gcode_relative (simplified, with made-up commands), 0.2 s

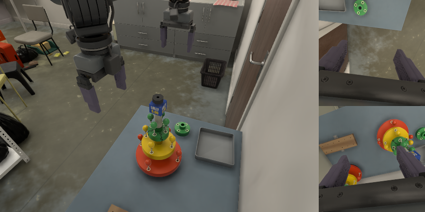R 376 -379 1149, 0 0 -100, 0 100 0, 94. L 410 -22 1151, 0 0 -100, -100 -5 0, 94. Base. Camera 659 -634 1429, -35 66 -67, 89 46 -1

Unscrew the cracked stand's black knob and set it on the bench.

M100 (base) 26.1 -13.6 -5.8
